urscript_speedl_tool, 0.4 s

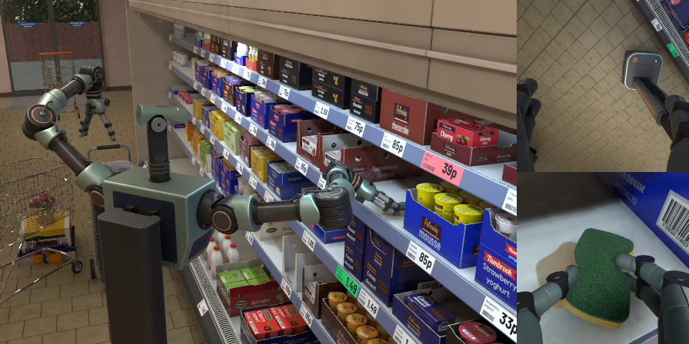R 456 692 1686, 87 49 -7, -5 -6 -100, 37, tips 0 -31 145, 12 21 147, -12 24 147. L -628 541 2062, 0 100 0, 89 0 -45, 126, tips 0 75 145, 12 -74 147, -12 -74 147. Camera 2062, 0 32 95, 100 0 0

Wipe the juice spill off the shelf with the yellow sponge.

speedl(in_tool([0.001, -0.100, -0.014, 0.03, 0.00, -0.02]), a=5) # right
rq_move(218) # right
set_thumb([0.000, 0.006, -0.003]) # right
set_index([0.000, -0.004, -0.002]) # right
set_middle([0.000, -0.004, 0.000]) # right
speedl(in_tool([-0.003, 0.001, -0.001, 0.00, 0.00, 0.00]), a=5) # left
rq_move(0) # left
set_thumb([0.000, 0.000, 0.000]) # left
set_index([0.000, 0.000, 0.000]) # left
set_middle([0.000, 0.000, 0.000]) # left
